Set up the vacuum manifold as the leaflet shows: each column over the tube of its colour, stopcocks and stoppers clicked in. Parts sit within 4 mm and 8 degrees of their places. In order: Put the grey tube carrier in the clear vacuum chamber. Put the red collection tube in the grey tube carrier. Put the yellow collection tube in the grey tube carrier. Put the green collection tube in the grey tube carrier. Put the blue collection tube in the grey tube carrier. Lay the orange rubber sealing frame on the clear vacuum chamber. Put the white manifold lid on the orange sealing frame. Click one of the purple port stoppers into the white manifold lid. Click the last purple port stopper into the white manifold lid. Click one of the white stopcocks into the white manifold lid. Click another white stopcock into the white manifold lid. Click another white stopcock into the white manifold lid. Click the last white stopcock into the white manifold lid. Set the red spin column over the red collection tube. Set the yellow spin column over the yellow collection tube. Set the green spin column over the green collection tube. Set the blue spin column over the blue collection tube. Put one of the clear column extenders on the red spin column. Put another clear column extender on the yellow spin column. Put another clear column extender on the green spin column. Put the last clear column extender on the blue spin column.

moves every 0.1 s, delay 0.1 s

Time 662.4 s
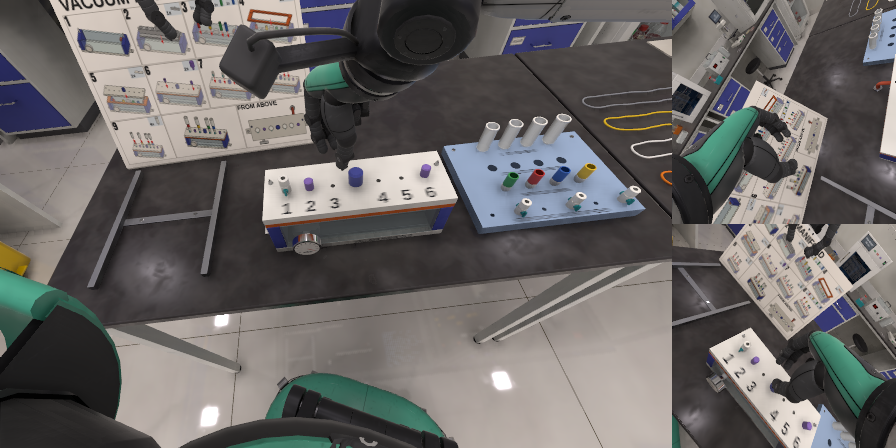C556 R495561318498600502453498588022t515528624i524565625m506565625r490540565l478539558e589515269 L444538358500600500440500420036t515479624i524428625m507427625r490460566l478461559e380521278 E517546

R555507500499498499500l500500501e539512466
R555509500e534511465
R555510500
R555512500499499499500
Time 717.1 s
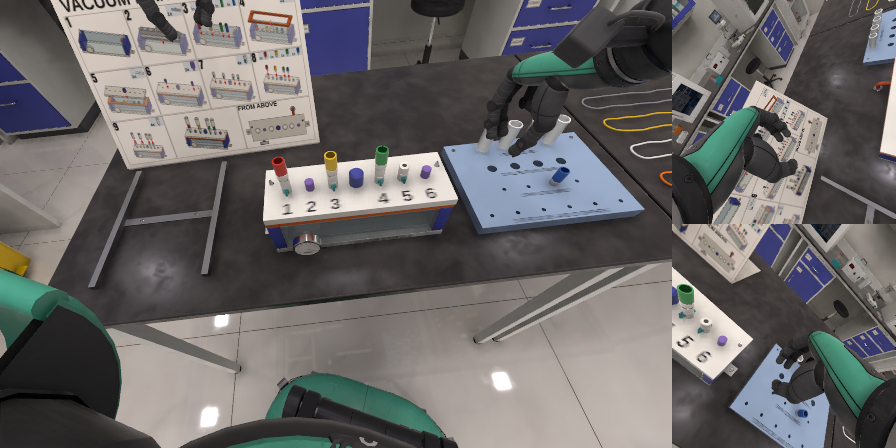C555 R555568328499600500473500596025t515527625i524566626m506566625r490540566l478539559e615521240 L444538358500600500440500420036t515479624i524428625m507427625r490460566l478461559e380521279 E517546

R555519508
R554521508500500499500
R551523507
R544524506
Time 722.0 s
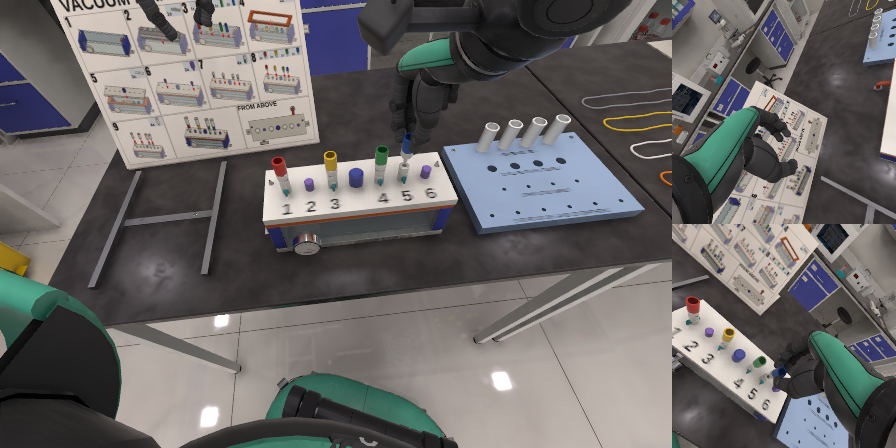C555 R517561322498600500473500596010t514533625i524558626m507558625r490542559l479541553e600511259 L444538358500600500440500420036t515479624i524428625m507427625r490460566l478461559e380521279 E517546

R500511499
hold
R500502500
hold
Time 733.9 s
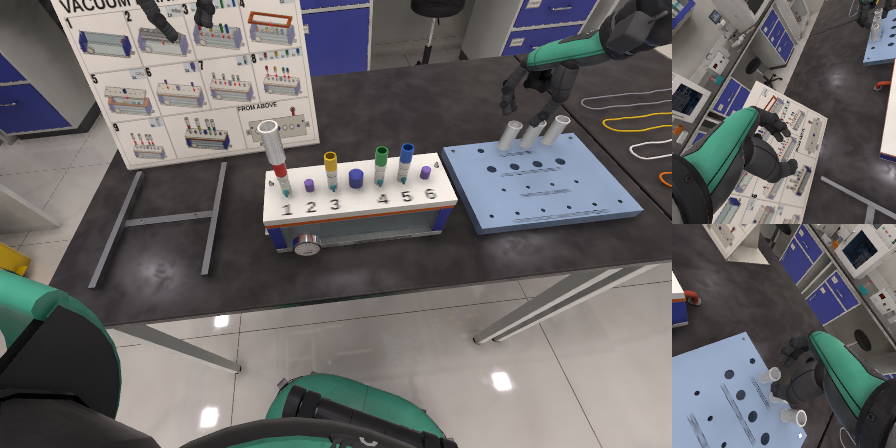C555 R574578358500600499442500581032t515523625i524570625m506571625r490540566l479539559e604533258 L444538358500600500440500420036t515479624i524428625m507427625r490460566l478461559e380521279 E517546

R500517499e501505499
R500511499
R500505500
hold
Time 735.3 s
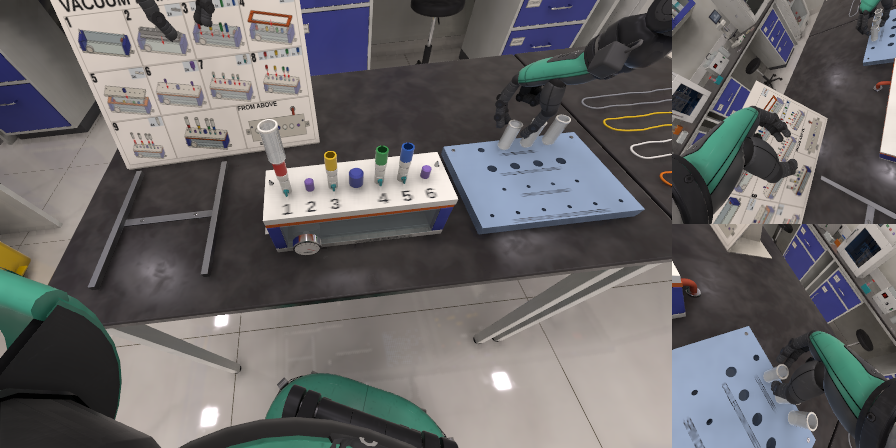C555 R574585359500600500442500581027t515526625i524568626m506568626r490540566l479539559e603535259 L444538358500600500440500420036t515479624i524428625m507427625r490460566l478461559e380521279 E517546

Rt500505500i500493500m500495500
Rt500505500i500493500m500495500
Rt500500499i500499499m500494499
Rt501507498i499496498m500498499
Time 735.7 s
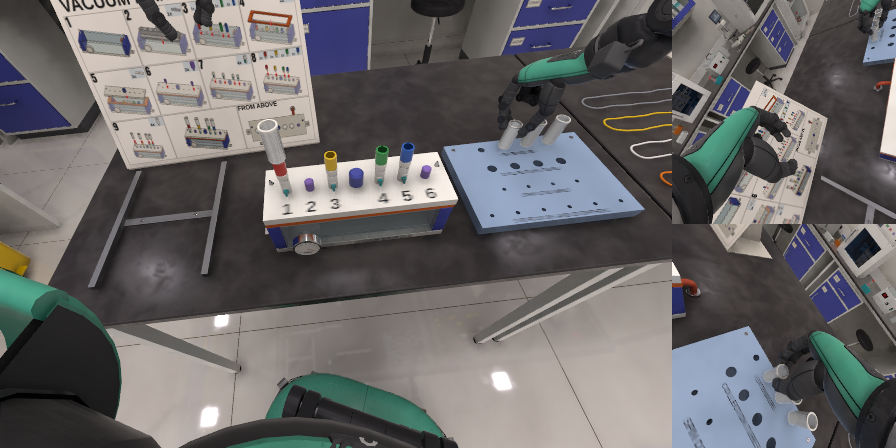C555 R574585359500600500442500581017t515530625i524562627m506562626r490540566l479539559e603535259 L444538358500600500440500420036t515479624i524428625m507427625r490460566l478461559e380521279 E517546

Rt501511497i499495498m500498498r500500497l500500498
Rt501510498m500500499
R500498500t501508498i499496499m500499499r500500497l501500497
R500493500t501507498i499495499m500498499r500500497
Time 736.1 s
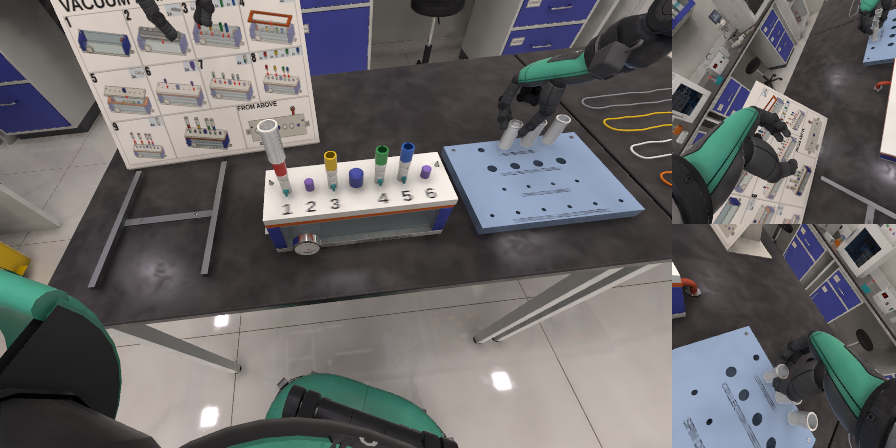C555 R574585359500600500442500581016t515531625i524562626m506562625r490540564l479539558e603535259 L444538358500600500440500420036t515479624i524428625m507427625r490460566l478461559e380521279 E517546

R499485500m500497499l500501498
R495478498r500501498l500501498
R490473495
R478470489r500501498l500501499
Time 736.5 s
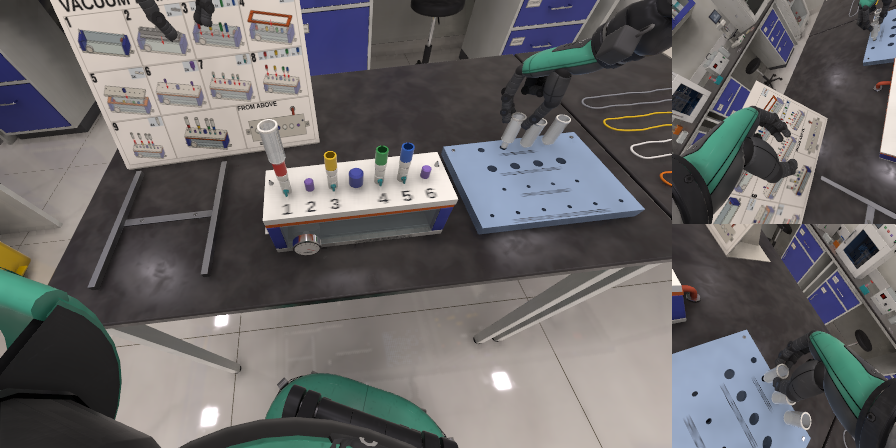C555 R573580359500600500442500581016t515531625i524562626m506562625r490540561l479540555e604533259 L444538358500600500440500420036t515479624i524428625m507427625r490460566l478461559e380521279 E517546

R466469484
R459469481501500501500t502508498l500500499e504483495
R456472480t502509498i499494498m500497499r499501499l500500499e503481494
R455475478e500483498
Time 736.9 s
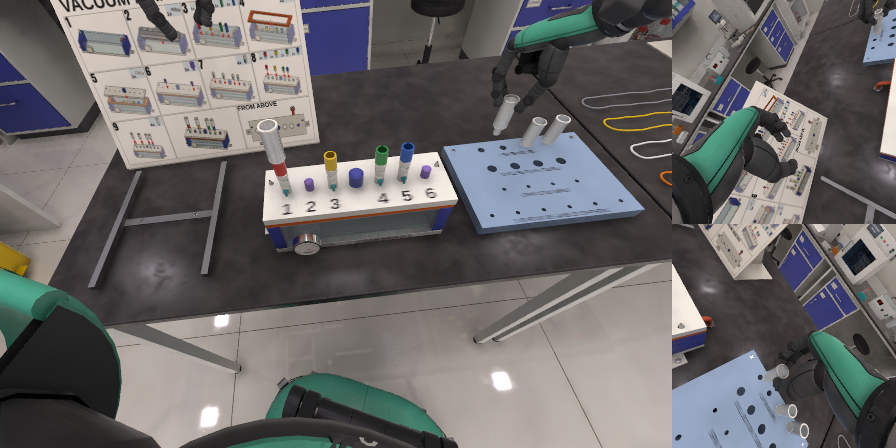C555 R561568353500600500441500581016t515531624i524562626m506562625r490541559l478541554e605527256 L444538358500600500440500420036t515479624i524428625m507427625r490460566l478461559e380521279 E517546

R454477478r500501499
R453478478l500500499
R452479478500500501500
R452480478
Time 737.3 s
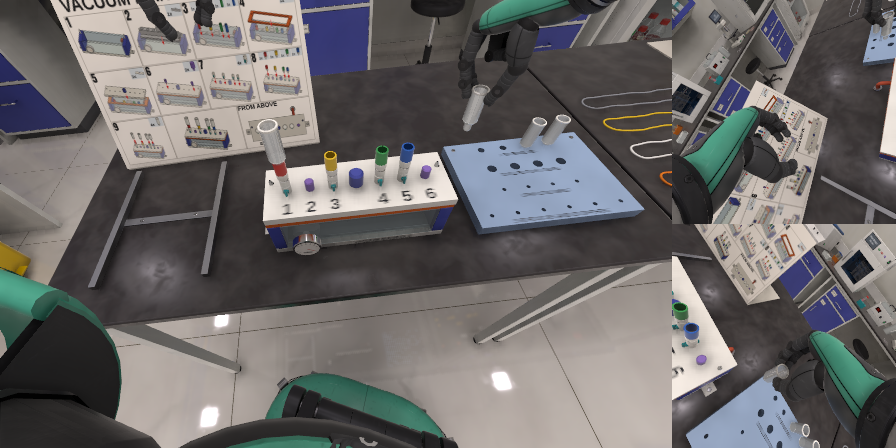C555 R545560345500600501442499581016t515531625i525561626m506562625r490542558l478541553e605521256 L444538358500600500440500420036t515479624i524428625m507427625r490460566l478461559e380521279 E517546

R453481478500500501500
R452482477e487483509
R451482477e484480510
R451484477501500501500
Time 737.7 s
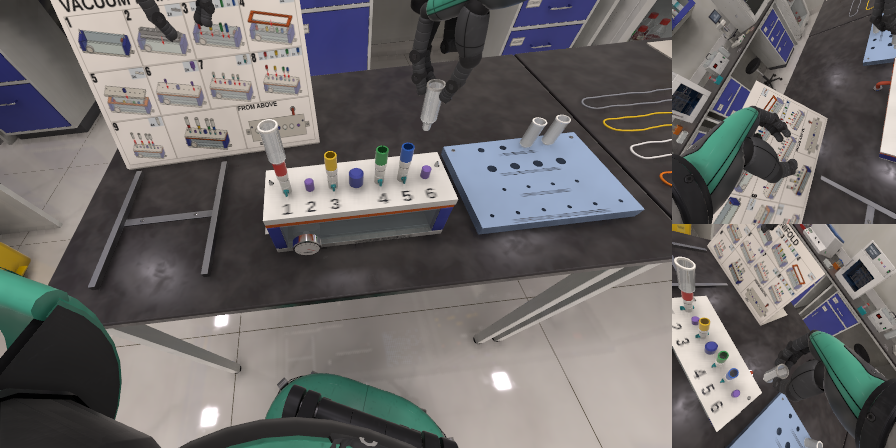C555 R523551335498600501442498581016t515531625i525561626m506562625r490542558l478541552e601516259 L444538358500600500440500420036t515479624i524428625m507427625r490460566l478461559e380521279 E517546

R451485477
R451488477
R453490478
R461498482e479487510
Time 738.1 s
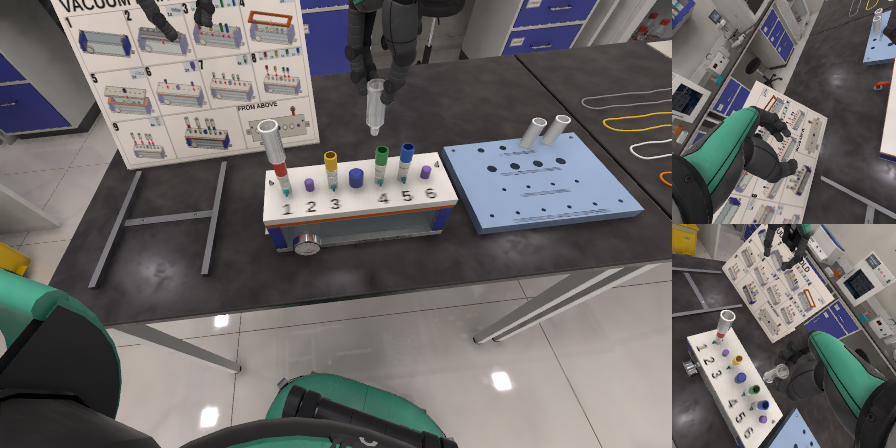C555 R503545325498600502442497581016t515531625i525561626m506562625r490542558l478541552e592509264 L444538358500600500440500420036t515479624i524428625m507427625r490460566l478461559e380521279 E517546

R473504487
R486505493
hold
R500500500500500501500
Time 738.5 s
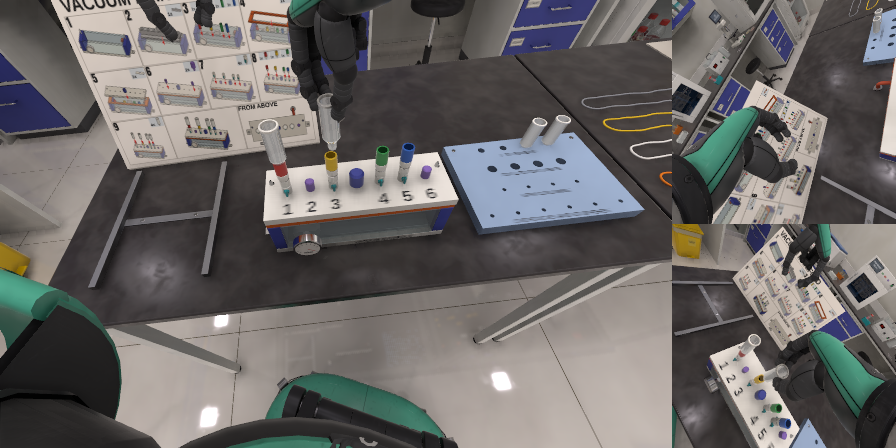C555 R491546320498600501441498581016t515531625i525561626m506562625r490542558l478541552e586505268 L444538358500600500440500420036t515479624i524428625m507427625r490460566l478461559e380521279 E517546

hold
hold
R501501500499500501500
R501504500498500502500
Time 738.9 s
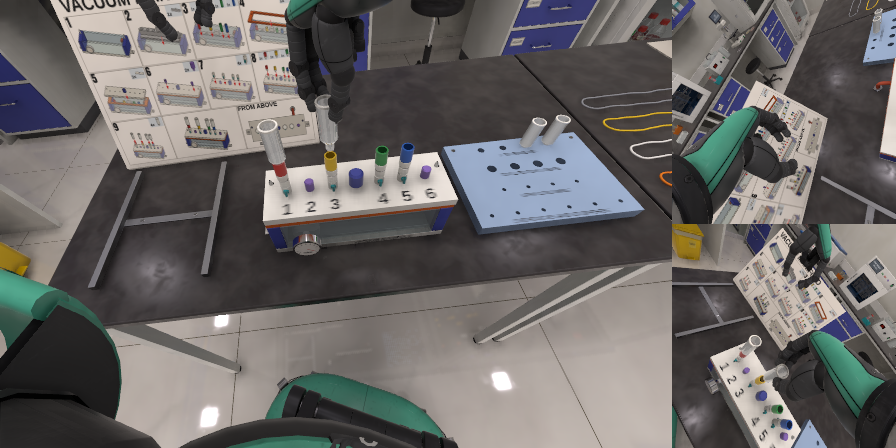C555 R491546320497600501441497581016t515531625i525561626m506562625r490542558l478541552e586506268 L444538358500600500440500420036t515479624i524428625m507427625r490460566l478461559e380521279 E517546

R501506501
R500507500
R500507500
R500507499
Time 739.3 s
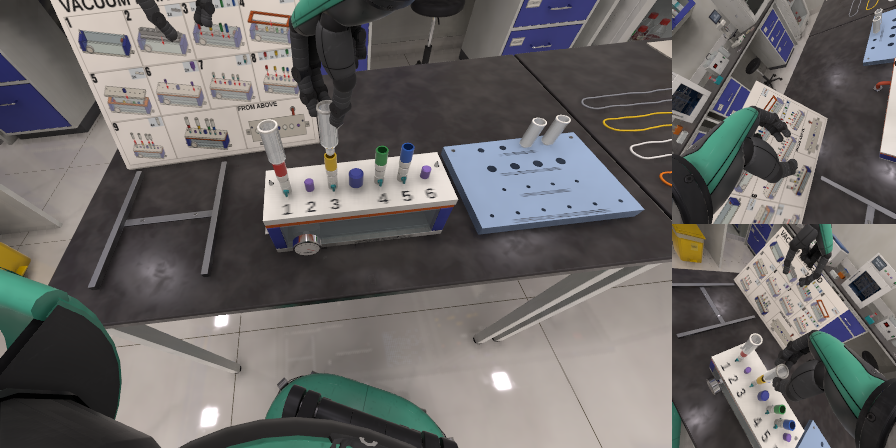C555 R491548320495600499441498581016t515531625i525561626m506562625r490542558l478541552e586507268 L444538358500600500440500420036t515479624i524428625m507427625r490460566l478461559e380521279 E517546

R500507500
R500507500
R500505500
hold
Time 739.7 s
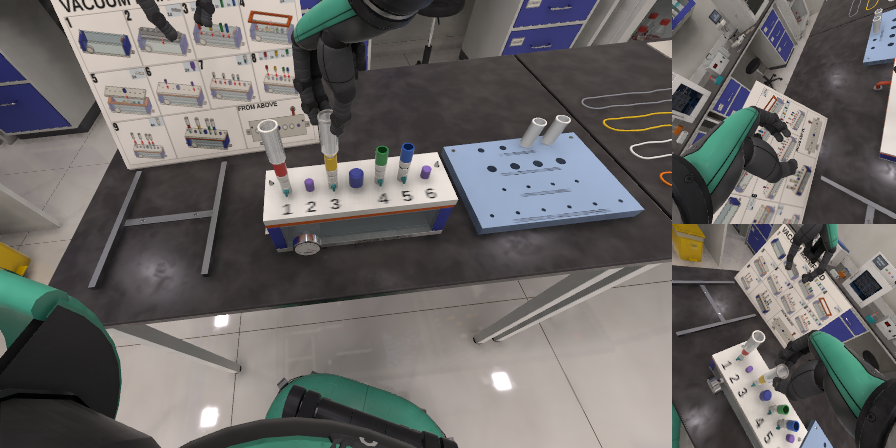C555 R491551320495600500441498581016t515531625i525561626m506562625r490542558l478541552e587509269 L444538358500600500440500420036t515479624i524428625m507427625r490460566l478461559e380521279 E517546

hold
hold
R500501499t501505499i499497499m500499499
Rt500501500i500499500m500499500
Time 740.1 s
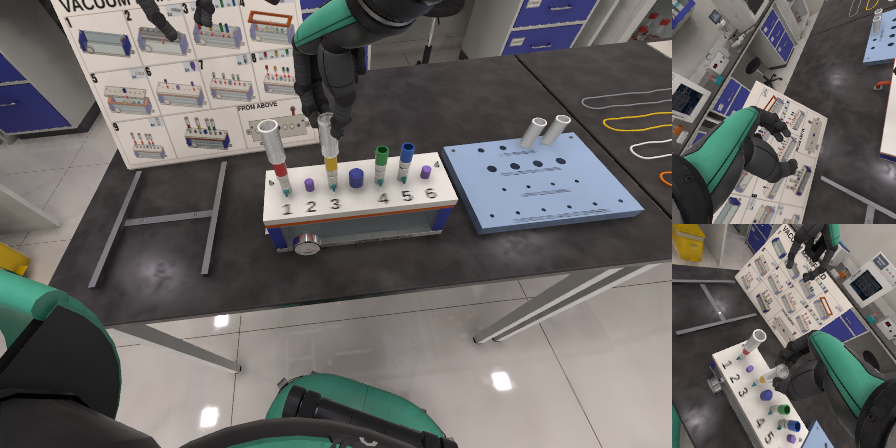C555 R491551320495600500441498581016t515531625i525561626m506562625r490542558l478541552e587509269 L444538358500600500440500420036t515479624i524428625m507427625r490460566l478461559e380521279 E517546

Rt500499500i500501500m500501500
Rt500498500i500502500m500502500
Rt500498500i500502500m500503500
Rt500497500i500503500m500503500
R500500500t500494500i500508500m500507500r500499502l500499502
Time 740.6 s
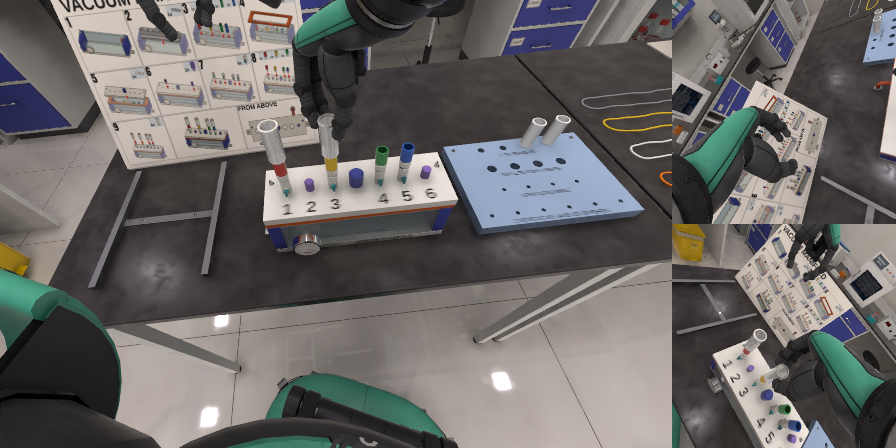C555 R491552320495600500441498581021t515528625i525564626m506564625r490542558l478541552e587509269 L444538358500600500440500420036t515479624i524428625m507427625r490460566l478461559e380521279 E517546

R500498500i499506499m500505500r500499504l501498503
R501488500l501499505
R505477501t500499500r500500504
R520479508500502500500r500500502l500500503
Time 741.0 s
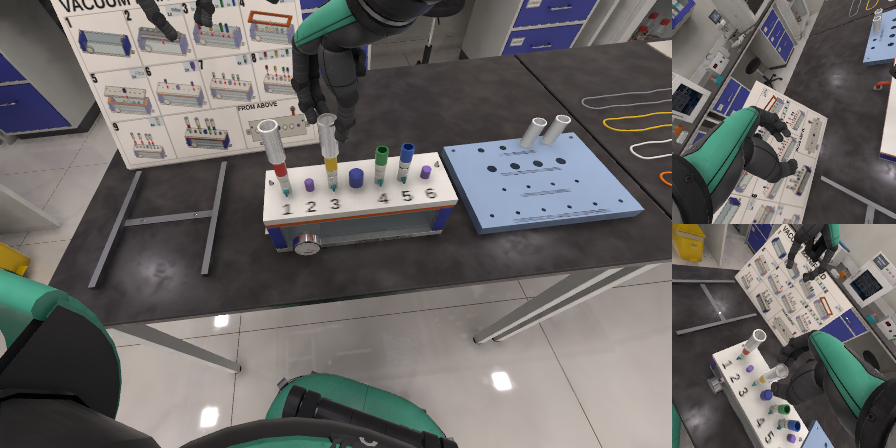C555 R491550320496600499442498581032t515523625i524570625m506570625r490541561l479539556e587508268 L444538358500600500440500420036t515479624i524428625m507427625r490460566l478461559e380521279 E517546

R537490515500503500500r500500502e519500486
R549501521500504500500r500500502l500500502
R554507522499505499500
R555510522499505499500r500499501
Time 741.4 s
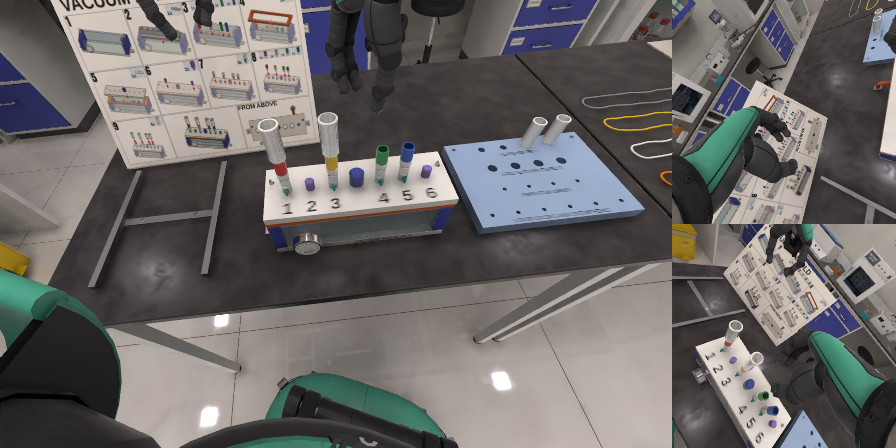C556 R504545325495600500444497583033t514523625i524570625m506570625r490541564l478539559e593508264 L444538358500600500440500420036t515479624i524428625m507427625r490460566l478461559e380521279 E517546

R554512522500505499500r500499501
R553513522500506499500
R553514522500506499500e516509485
R553515522500506499500
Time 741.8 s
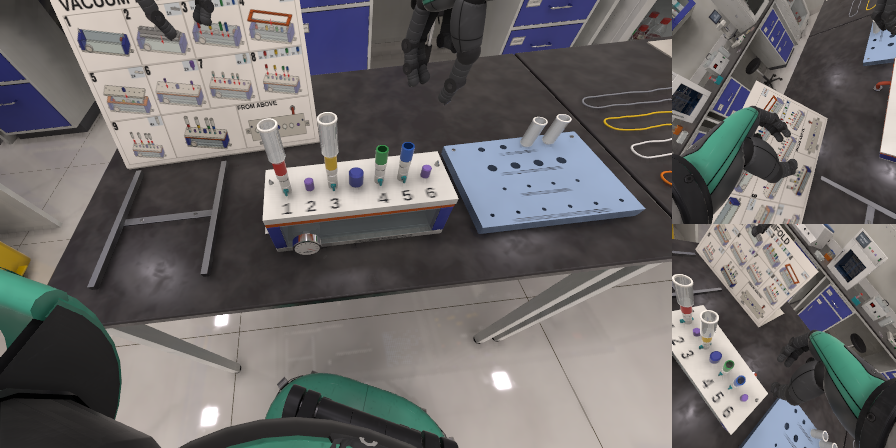C556 R526550334496600500451499587033t514523625i524570625m506570625r490540566l478539560e602515258 L444538358500600500440500420036t515479624i524428625m507427625r490460566l478461559e380521279 E517546

R553516522500506498500
R553517522500506498500
R553517522500506499500
R552519521500506499500
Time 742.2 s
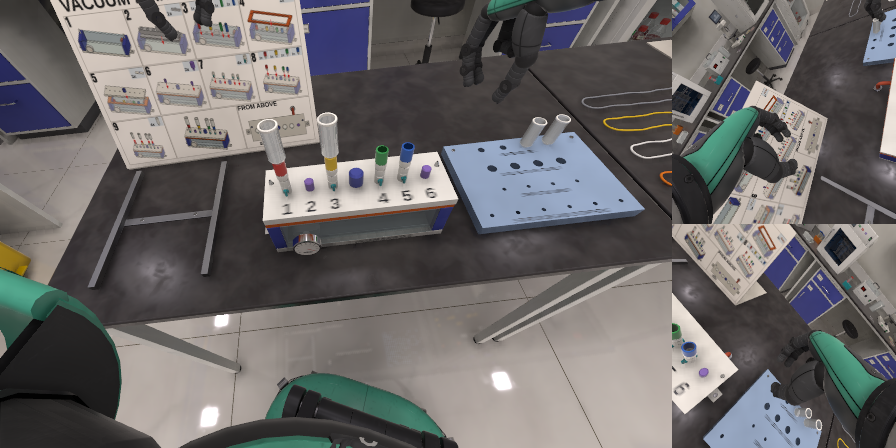C555 R547556344498600500458500591033t514523625i524570625m506570625r490540566l478539560e607519253 L444538358500600500440500420036t515479624i524428625m507427625r490460566l478461559e380521279 E517546

R551520521500506499500e503509498
R550522521501506499500e502508499
R549524520501506499500
R545528518500505499500
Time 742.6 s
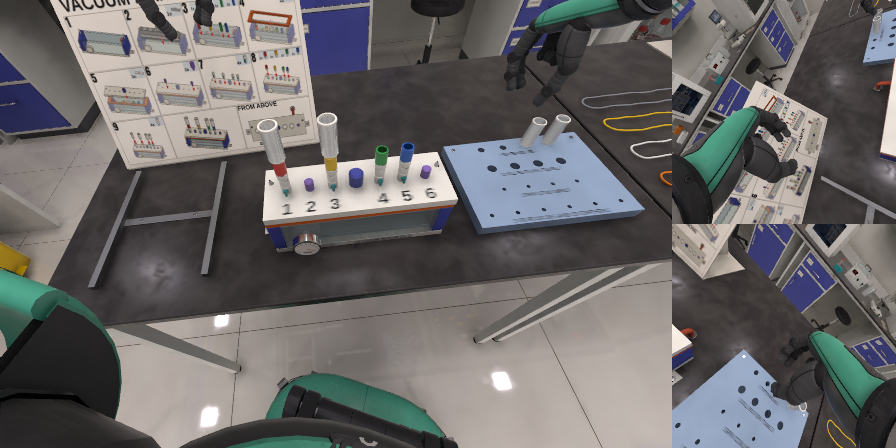C555 R568564353499600500466500594033t514523625i524570625m506570625r490540566l478539560e608523252 L444538358500600500440500420036t515479624i524428625m507427625r490460566l478461559e380521279 E517546

R539531516500504499500
R525530511501503499500
R512527505
R502523501
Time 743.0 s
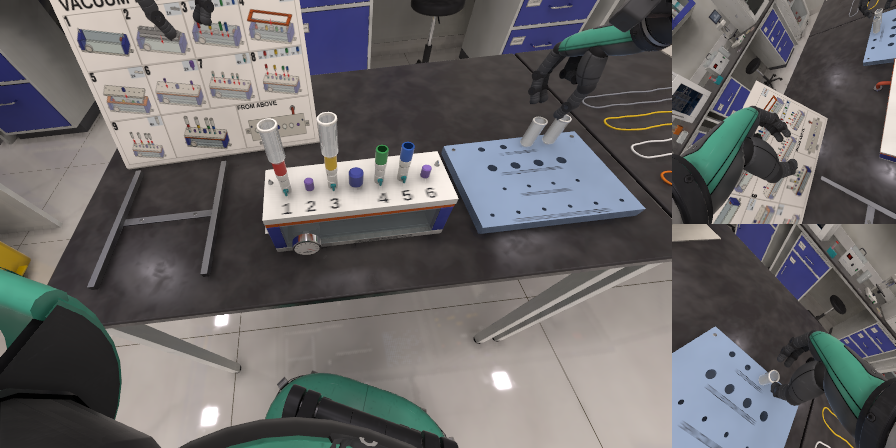C556 R584577359499600500472500596033t514523625i524570625m506570625r490540566l478539560e607529254 L444538358500600500440500420036t515479624i524428625m507427625r490460566l478461559e380521278 E517546

R500521500
R500513500
hold
hold
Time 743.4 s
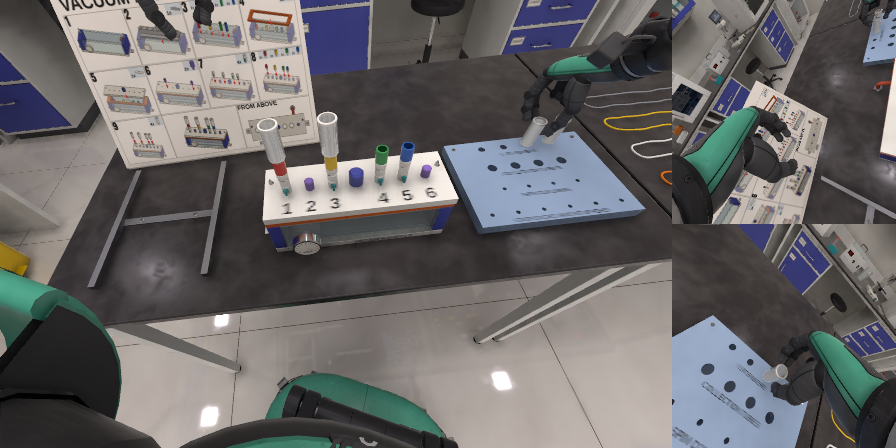C556 R585585360500600500472500596033t514523625i524570625m506570625r490540566l478539560e607533254 L444538358500600500440500420036t515479624i524428625m507427625r490460566l478461559e380521279 E517546

hold
Rt501507499i500496500m500495500
hold
Rt500506500i500496500m500495500
Rt500503500i500496500m500495500
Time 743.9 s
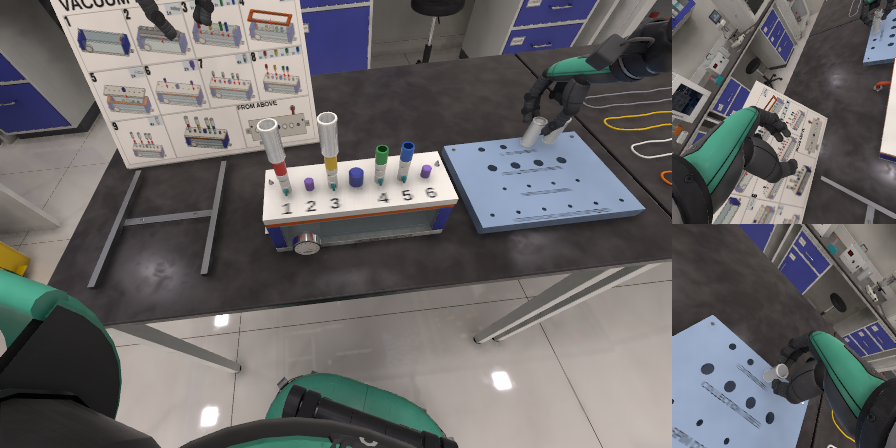C556 R585585360500600500472500596023t515528624i524567625m506566625r490540566l478539560e607533254 L444538358500600500440500420036t515479624i524428625m507427625r490460566l478461559e380521279 E517546

Rt500503500i500496500m500495500
Rt500504500i500496500m500495500
Rt500499500i500496500m500500499
Rt500502499i499500500m500499499
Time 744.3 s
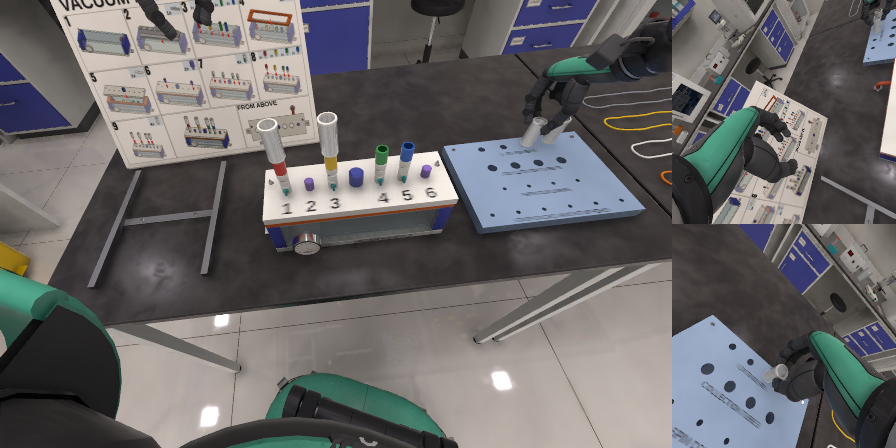C556 R585585360500600500472500596018t515530625i524563625m506562626r490540566l478539560e607533254 L444538358500600500440500420036t515479624i524428625m507427625r490460566l478461559e380521279 E517546

Rt500507498i499499499m500497499r500500499l500500499
Rr500500497l501500497
R500496500t500505499
R500490500r500500497l501500497e500492500
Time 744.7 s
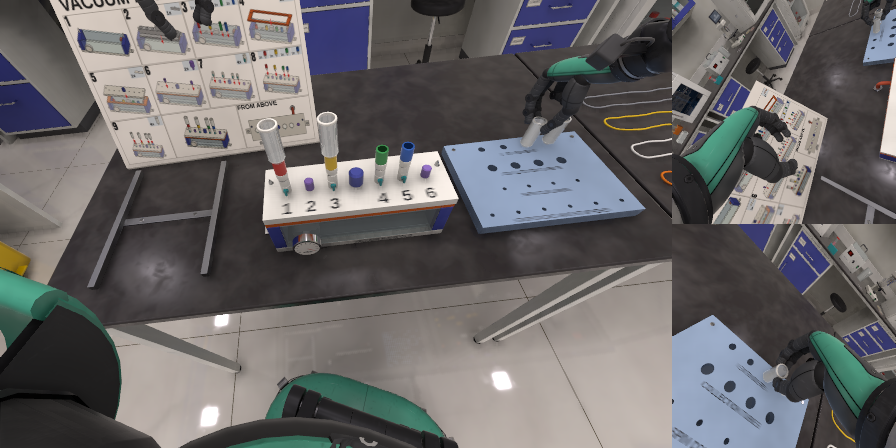C556 R585585360500600500472500596017t515531624i523564625m506562626r490540564l479539558e607533254 L444538358500600500440500420036t515479624i524428625m507427625r490460566l478461559e380521279 E517546

R497481498r500500497
R492474496i500498500l500501498
R483469491t501505499r499501498
R471466485l500501499
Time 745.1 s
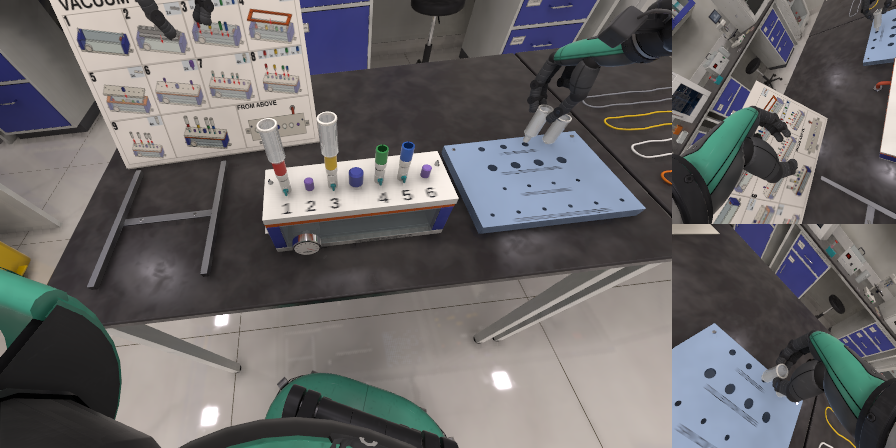C556 R583577359500600501472499596017t515531624i523564625m506562626r490540561l479540555e608529254 L444537358500600500440500420036t515479624i524428625m507427625r490460566l478461559e380521279 E517546

R461466481i500497499m500496498l500501499
R455468478t500507498m500495498r500501499
R453472477500500501500r500501498l500500498e500483496
R452474476
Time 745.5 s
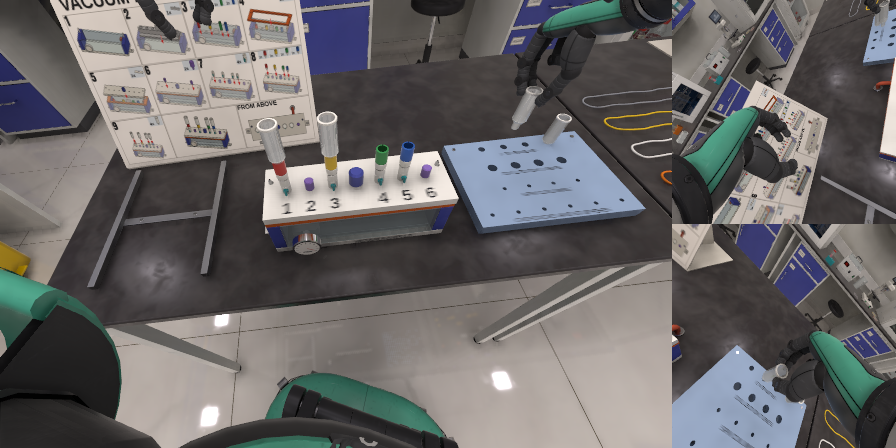C556 R567564351500600501472499596016t515531624i524563625m506561625r490542559l478541554e609523251 L444538358500600500440500420036t515479624i524428625m507427625r490460566l478461559e380521279 E517546

R452476476
R451478476500500501500
R451478476
R450479476e490483508
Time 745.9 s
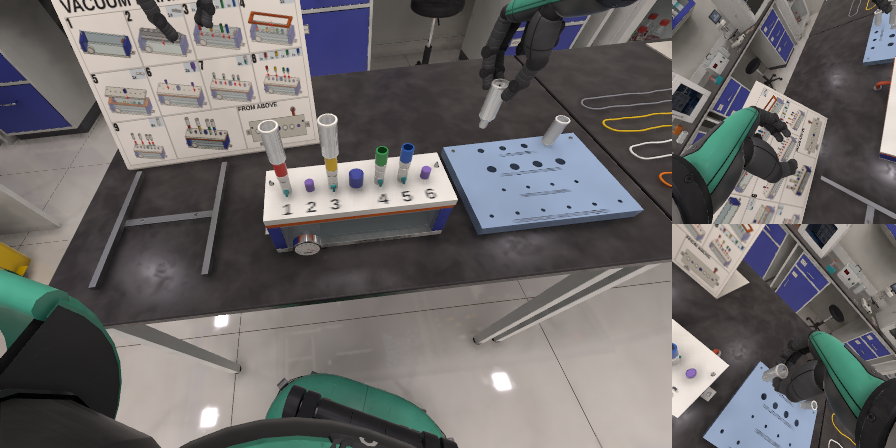C555 R547555341499600501473498596016t515531624i524563625m506561625r490542558l478541552e608518251 L444538358500600500439500420036t515479624i524428625m507427625r490460566l478461559e380521279 E517546

R450480476500500501500e487482510
R449482475e485482511
R449483475e482482513
R449486475e480482514
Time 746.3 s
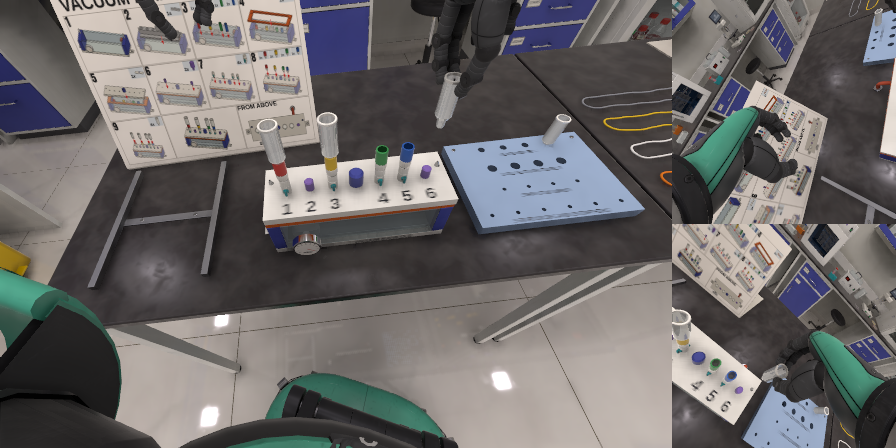C556 R527547330498600502473498596016t515531624i524563625m506561625r490542558l478541552e603510254 L444538358500600500440500420036t515479624i524428625m507427625r490460566l478461559e380521279 E517546

R454491477
R463499482500500501500
R477505488
R490504494
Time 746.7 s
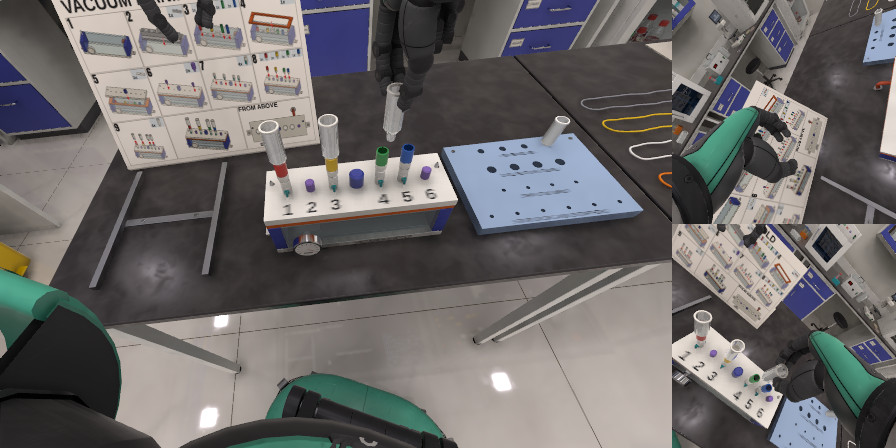C555 R510545322498600501473498596016t515531624i524563625m506561625r490542558l478541552e595505260 L444538358500600500440500420036t515479624i524428625m507427625r490460566l478461559e380521279 E517546

R498501498
hold
hold
R500502500501500499500
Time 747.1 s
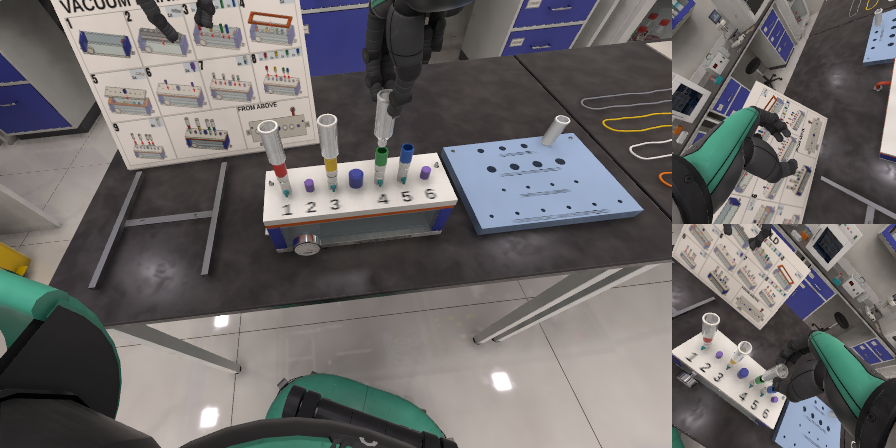C555 R508546321497600501473498596016t515531624i524563625m506561625r490542558l478541552e594505261 L444538358500600500439500420036t515479624i524428625m507427625r490460566l478461559e380521279 E517546

R500504501501500498500
R500506501
R500506500
R500507499
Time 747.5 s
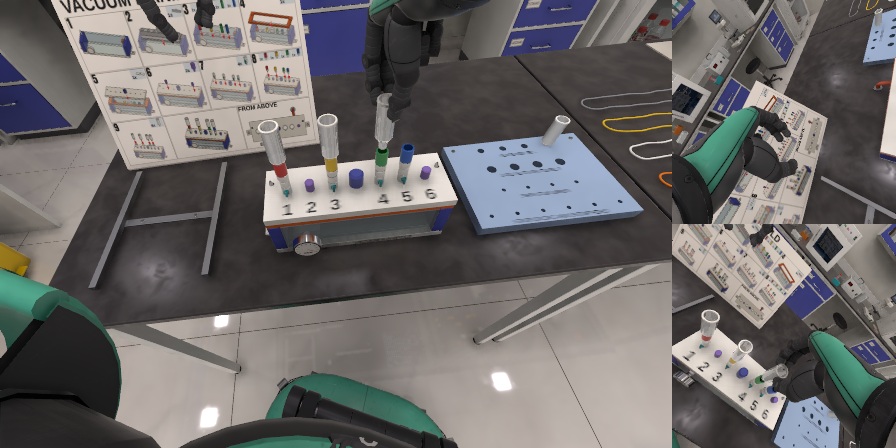C555 R509548322499600502473498596016t515531624i524563625m506561625r490542558l478541552e594505262 L444538358500600500440500420036t515479624i524428625m507427625r490460566l478461559e380521279 E517546

R500507500
R500508500
R500508500
hold
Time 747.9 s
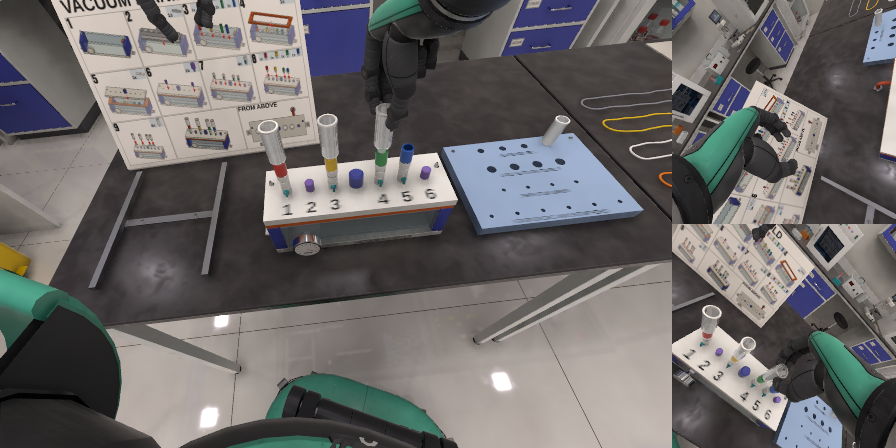C555 R508551321499600502473498596016t515531624i524563625m506561625r490542558l478541552e594506262 L444538358500600500440500420036t515479624i524428625m507427625r490460566l478461559e380521279 E517546

hold
hold
R500500499t500505499m500496499
R500501500t500502500i500499500m500499500
R500501500t500499500i500501500m500501500
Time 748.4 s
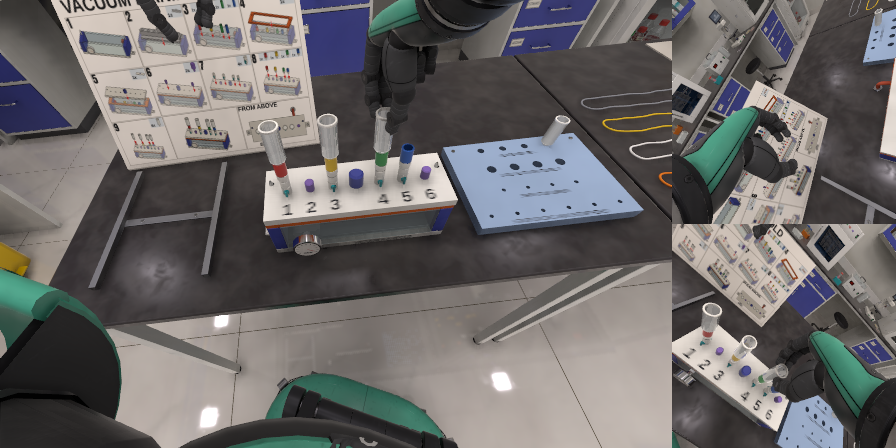C555 R508552321499600502473498596016t515531624i524563625m507561625r490542558l478541552e594507262 L444538358500600500440500420036t515479624i524428625m507427625r490460566l478461559e380521279 E517546

Rt500499500i500502500
Rt500498500i500502500m500502500
Rt500498500i500503500m500503500
Rt500495500i500506500m500507500r500500501l500500501
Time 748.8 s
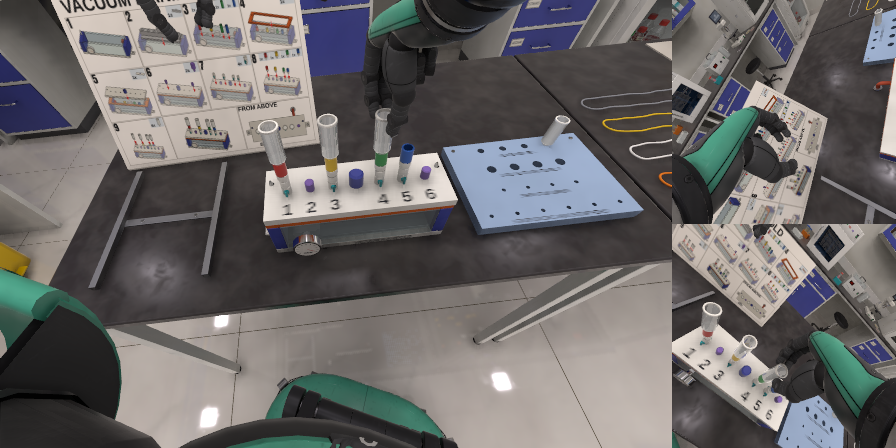C555 R508552322499600502473498596021t515528624i524565625m507563626r490542558l478541552e594507262 L444538358500600500440500420036t515479624i524428625m507427625r490460566l478461559e380521279 E517546

R500498500i500504500m500507500r500498503l500499504
R501487500r500497504
R504477501i500501500r500498504l500500503e499489495
R518482507t500499500r500500502l501500502
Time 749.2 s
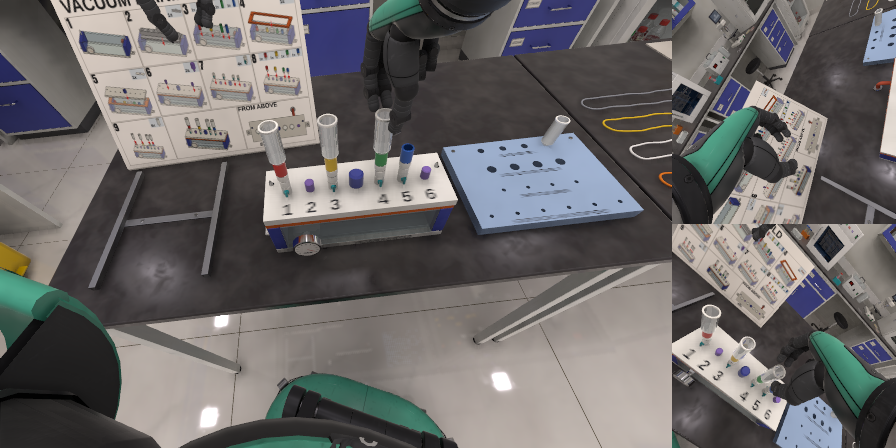C555 R509549322499600502473498596031t515524624i524570625m507570626r490539561l478540556e594507262 L444538358500600500440500420036t515479624i524428625m507427625r490460566l478461559e380521279 E517546

R534494514r500500502
R547506520r500500502l500500502
R551511522r500500502l500500502
R551514522499500499500
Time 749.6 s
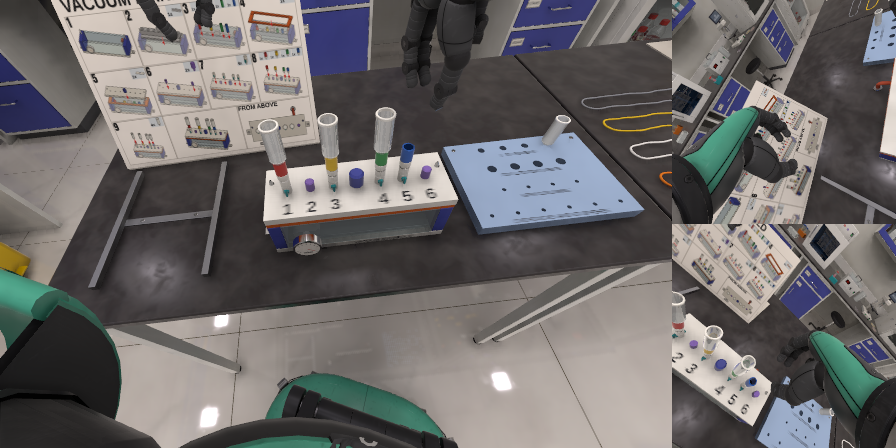C555 R523547328499600502473498596032t515524624i524570625m507571626r490539564l478540558e600508257 L444538358500600500440500420036t515479624i524428625m507427625r490460566l478461559e380521279 E517546

R550515522r500501501e516513486
R550516521r500501501l501499500
R550517521500500500500
R550517522
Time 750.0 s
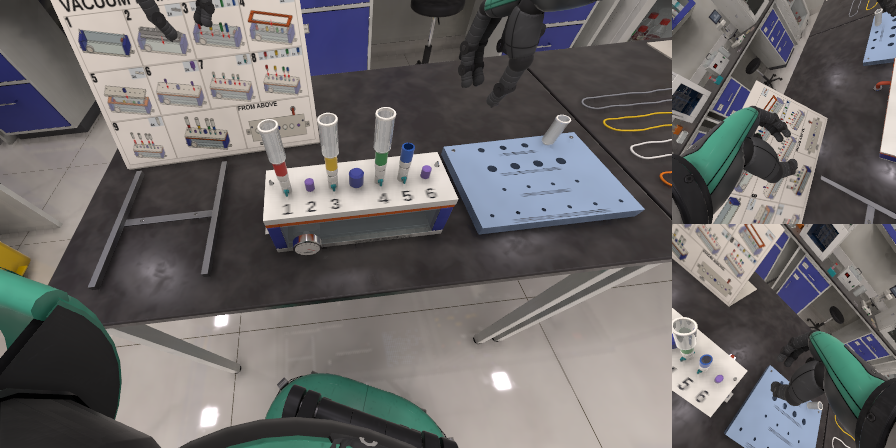C555 R543553337500600501472499596032t515523624i524570625m507571626r490540566l479539559e607514251 L444538358500600500440500420036t515479624i524428625m507427625r490460566l478461559e380521279 E517546

R549518522
R549519521499500500500
R549519521e503509498
R548519521
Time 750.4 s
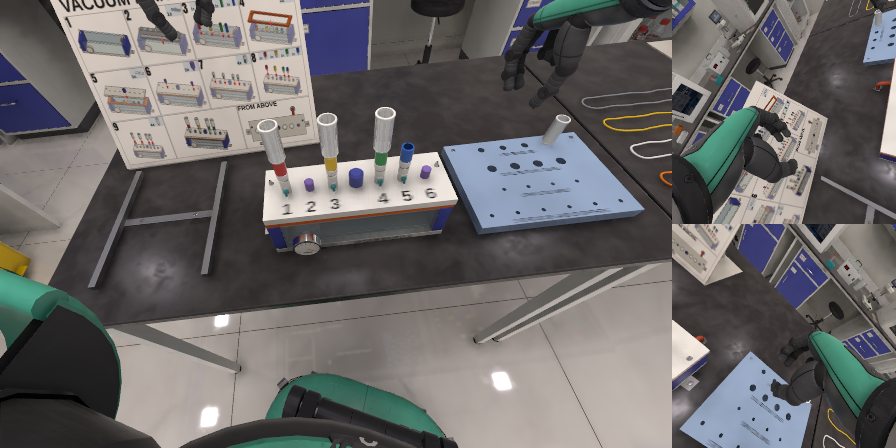C555 R563561346499600500472500596032t515523624i524570625m507571626r490540566l479539559e610520249 L444538358500600500440500420036t515479624i524428625m507427625r490460566l478461559e380521279 E517546

R548520521
R547522521500500499500
R547522521
R543524519
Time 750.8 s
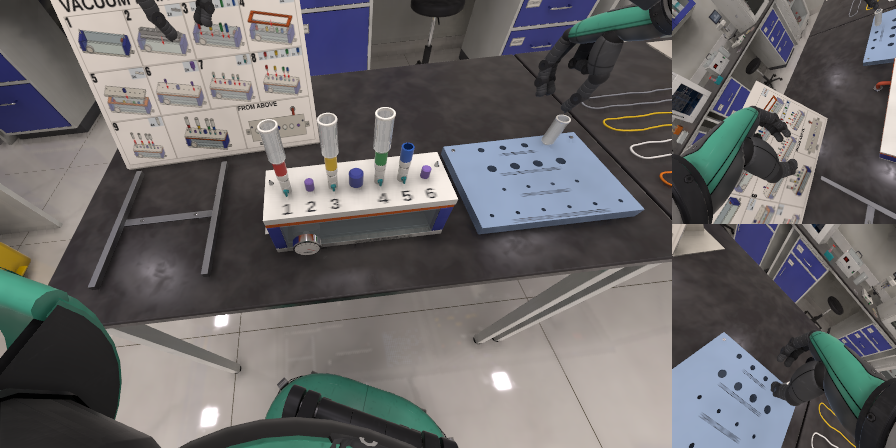C555 R583569355500600500472500596032t515523624i524570625m507571626r490540566l479539559e610525250 L444538358500600500440500420036t515479624i524428625m507427625r490460566l478461559e380521279 E517546

R536525516
R523523510
R510521504
R502520500
